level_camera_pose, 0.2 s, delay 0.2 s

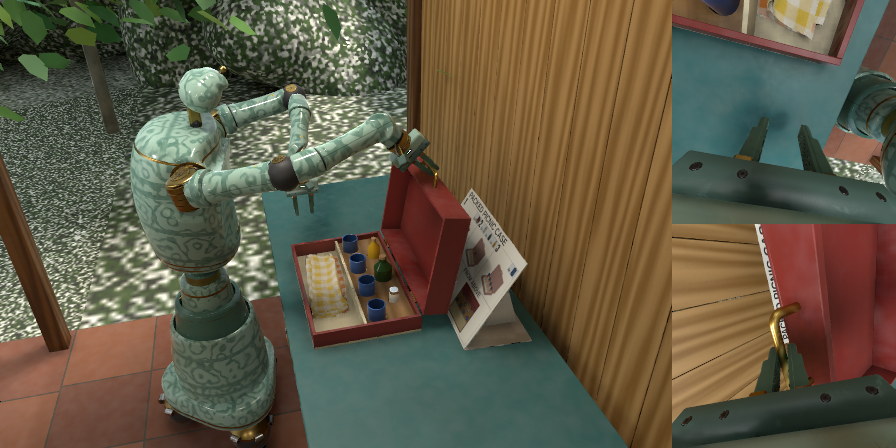R 228 767 1545, 70 70 13, -69 71 -13, 11. L -174 1028 1804, 1 100 1, -98 1 -19, 41. Base. Camera 1155, -3 52 86, 100 6 0
R557692636570570513431571487011 L457757701501600501402501481041 B500500500

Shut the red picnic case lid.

R553691635568573512429569487000
